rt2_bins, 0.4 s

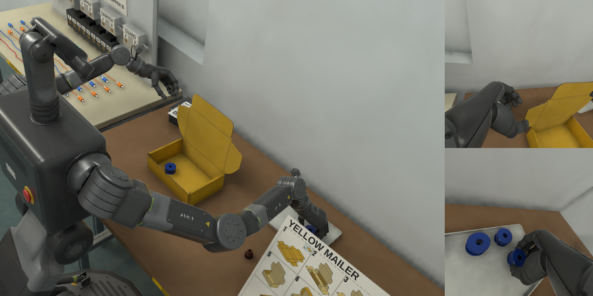R 631 -451 26, 0 0 -100, 63 -77 0, 28, tips 15 27 123, 21 71 125, 4 71 125, -12 65 122, -28 68 109. L 548 210 223, -1 -77 -64, -100 1 0, 36, tips 15 -21 125, 21 -72 125, 4 -72 125, -13 -73 122, -27 -74 109. Base. Camera -322 -838 1171, 57 49 -66, 73 -68 12

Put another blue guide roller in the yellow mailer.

0 126 132 147 128 128 132 219 127 126 129 128 129 129 128 128 128 128 128 128 128 128 128 128 128 128 128 128 128 159 128 128 128 128 128 128 128 128 128 128 128 128 128 128 128 128 128 128
